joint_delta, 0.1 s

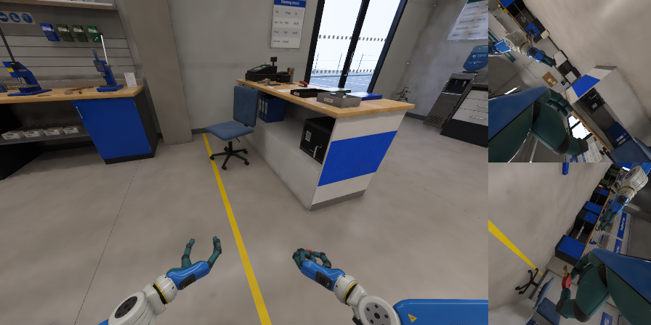R joints 38 83 -93 135 -60 -47 46, 450 -217 622, 93 -16 -34, 17 98 0, 11, tips 17 27 107, 18 64 108, 6 44 67. L joints -14 49 -31 133 -31 -10 -25, 451 133 663, 100 0 -9, 0 100 0, 59, tips 15 -10 125, 21 -84 126, 4 -84 125. Torso joints 356. Base. Head 0 32. Camera 141 0 1168, 85 0 -53, 0 -100 0

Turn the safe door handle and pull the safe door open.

R503504501505504502498497t499501499i501496499m500500500 L502504499505506494497501t500500500i500500500m500500500 T476 B500500500
